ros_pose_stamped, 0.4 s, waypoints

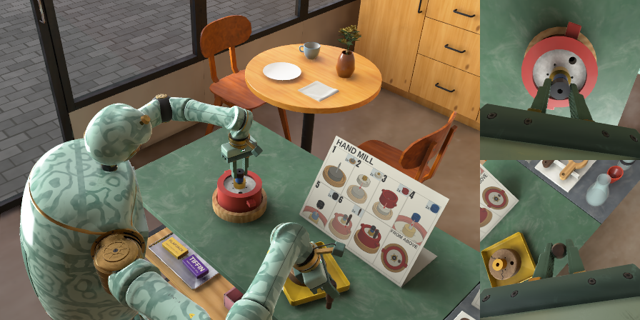R 580 -339 990, 54 -12 -83, -20 -98 1, 21. L 523 264 906, 1 0 -100, -98 -22 -1, 30. Base. Camera 115 -1107 2034, 23 77 -60, 96 -29 0
right_pose: {position: {x: 0.5796, y: -0.3392, z: 0.9900}, orientation: {x: 0.953, y: -0.096, z: 0.286, w: 0.033}}
right_gripper: {position: 0.0209}
left_pose: {position: {x: 0.5232, y: 0.2641, z: 0.9057}, orientation: {x: -0.780, y: 0.625, z: -0.004, w: 0.000}}
left_gripper: {position: 0.0299}
base: {forward: 0.0000, left: 0.0000, turn_left: 0.000}

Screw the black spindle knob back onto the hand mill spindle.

right_pose: {position: {x: 0.5795, y: -0.3390, z: 0.9903}, orientation: {x: 0.953, y: -0.096, z: 0.286, w: 0.033}}
right_gripper: {position: 0.0000}
left_pose: {position: {x: 0.5227, y: 0.2646, z: 0.9055}, orientation: {x: -0.782, y: 0.623, z: -0.003, w: 0.004}}
left_gripper: {position: 0.0419}
base: {forward: 0.0002, left: -0.0002, turn_left: 0.000}
